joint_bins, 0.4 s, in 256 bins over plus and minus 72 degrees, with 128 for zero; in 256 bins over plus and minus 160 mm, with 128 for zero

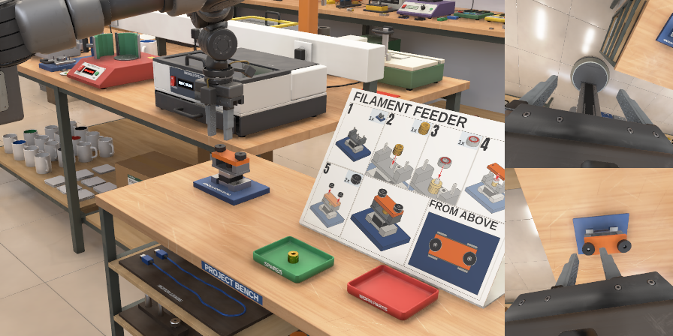R joints 102 25 -117 89 -68 11 151, 572 -231 133, 0 0 -100, 4 -100 0, 40. L joints 127 18 -96 129 -71 31 -156, 373 104 333, 0 0 -100, 0 -100 0, 110. Torso joints 790. Base. Camera -421 -1260 596, 68 64 -36, 68 -73 -1

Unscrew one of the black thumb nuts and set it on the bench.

124 127 127 126 130 125 127 92 128 128 128 128 128 128 128 255 128 128 128 128
